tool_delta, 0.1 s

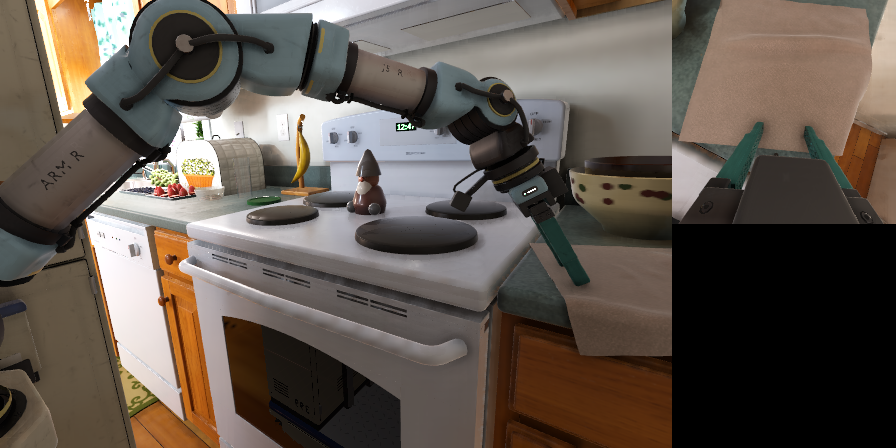R 312 187 456, 48 86 -15, -31 1 -95, 59. Camera 1118, -1 24 97, 100 5 0

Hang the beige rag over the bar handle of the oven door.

R498500503500499500490
